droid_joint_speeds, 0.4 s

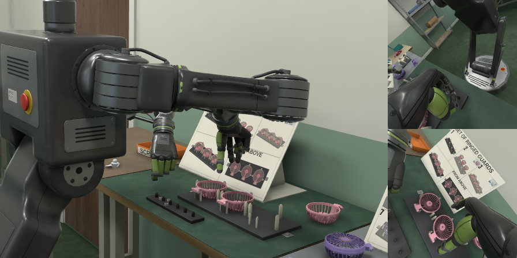R joints 84 24 -98 102 50 -60 61, 501 11 142, 0 -1 -100, 88 48 0, 96, tips 15 -12 123, 24 101 126, 7 106 126, -10 40 66, -21 39 59. L joints 68 49 -88 90 114 -75 -87, 387 196 61, -8 4 -100, 51 86 -1, 1, tips 18 -33 107, 19 -53 109, 7 -45 63, -10 -41 57, -22 -41 51. Torso joints 460. Base. Camera -434 -1047 555, 60 77 -22, 80 -60 3

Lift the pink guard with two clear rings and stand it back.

[-0.09, -0.60, 0.03, -0.65, 0.01, 0.02, -0.04, 0.01, 0.000, 0.000, 0.000, 0.000, 0.000, 0.000, 0.000, 0.000, 0.000, 0.000, 0.000, 0.000, 0.000, 0.000, 0.000, 0.15, -0.04, -0.08, -0.18, 0.17, 0.15, 1.14, 1.00, 0.000, 0.000, 0.000, 0.000, 0.000, 0.000, 0.000, -0.002, -0.002, 0.000, 0.000, 0.000, 0.000, 0.000, 0.000, 0.003, 0.000, 0.000, 0.000]
